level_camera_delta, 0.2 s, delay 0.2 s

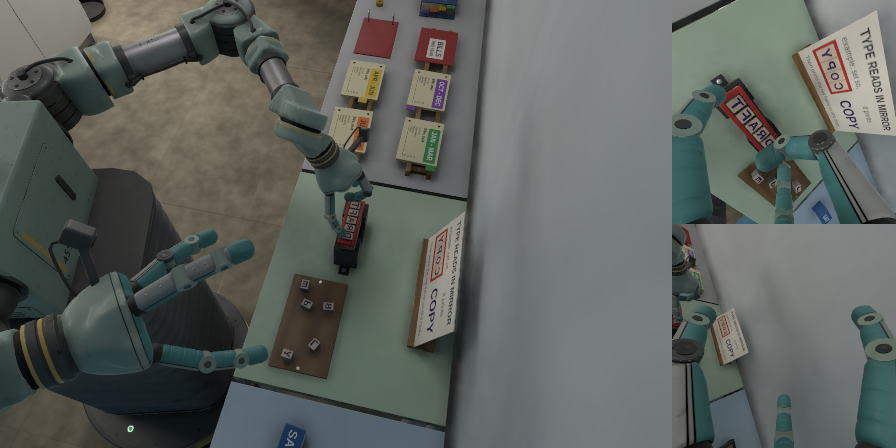R -105 431 187, 86 20 48, 52 -32 -79, 142, tips 0 -82 147, 71 41 147, -71 41 147. L 54 790 517, 48 87 -11, 85 -49 -20, 93, tips 0 -19 111, 64 -36 148, -61 -35 147. Camera 959, 0 86 51, 100 0 0

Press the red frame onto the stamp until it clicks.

R498500499500500500500 L473426506500500500542t500584536i507496499m490495499
